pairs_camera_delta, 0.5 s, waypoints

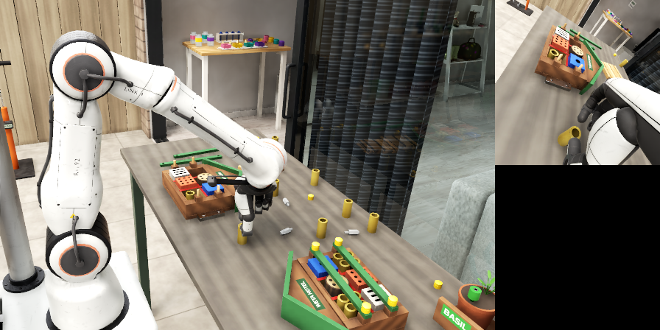R -10 165 1185, -4 90 44, -10 -44 89, 18, tips 24 40 155, 24 96 157, 9 62 105, -14 57 93, -30 56 85. Base. Camera 720, 4 -90 -44

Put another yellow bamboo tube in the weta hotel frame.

position x=-1 y=+8 z=+4 rotation rx=+0.1 ry=+0.1 rz=-0.1 grip=-7 thumb thumb_x=+0 thumb_y=+3 thumb_z=-1 index index_x=+1 index_y=-9 index_z=+0 middle middle_x=+0 middle_y=+0 middle_z=+0 ring ring_x=+0 ring_y=+0 ring_z=+0 little little_x=+0 little_y=+0 little_z=+0 | base forward=+0 left=+0 turn_left=+0.0
